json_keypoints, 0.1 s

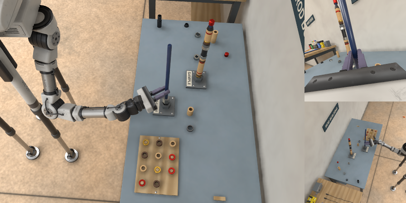R 762 -140 159, 88 44 17, 45 -89 0, 15. Base. Camera 715 -832 1267, -1 49 -87, 100 2 0
{"arm": {"points": [656.1, -193.3, 138.5, 753.9, -124.7, 159.2, 769.5, -155.8, 159.4]}, "base": [0.0, 0.0, 0.000]}

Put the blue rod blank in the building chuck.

{"arm": {"points": [655.9, -193.1, 132.5, 757.0, -130.9, 153.4, 766.0, -149.0, 153.5]}}
